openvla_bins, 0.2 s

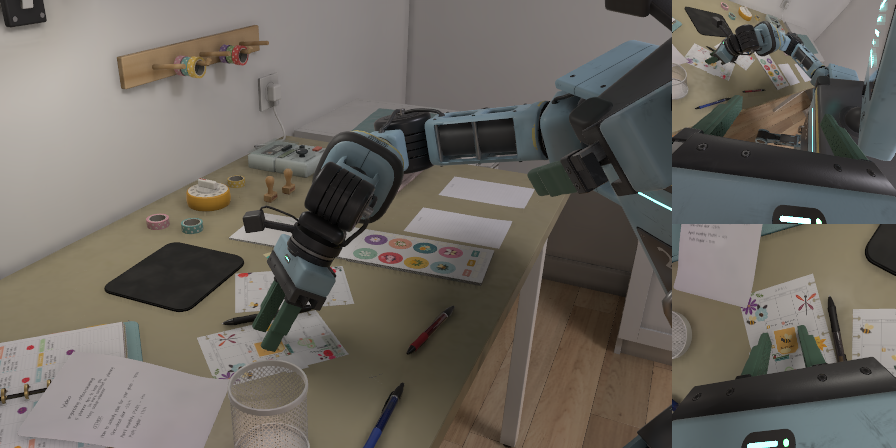R -92 144 875, -47 86 21, -34 -39 85, 38. L 203 -61 479, -8 3 100, 86 -50 9, 110. Camera 527, 0 -91 -42

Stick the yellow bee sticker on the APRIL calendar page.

131 127 129 128 128 128 80 128 128 128 128 128 128 255
